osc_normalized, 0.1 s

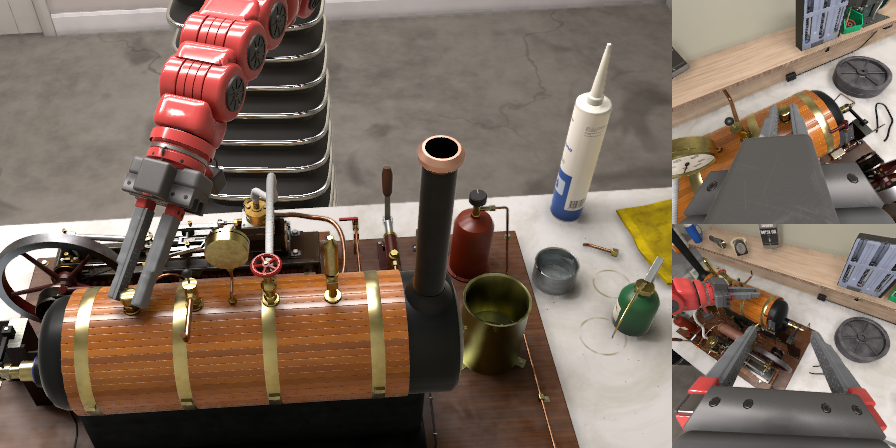R 750 -207 1315, 60 51 -63, 54 -83 -16, 80. L 878 34 1167, 82 -27 -51, -31 -95 -1, 16. Camera 1370 288 1782, -69 -5 -72, -5 100 -3

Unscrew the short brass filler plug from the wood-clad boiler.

[-0.006, -0.001, 0.003, 0.000, 0.000, 0.001, -1.00, -0.004, 0.010, -0.005, -0.006, -0.001, 0.143, 0.99]
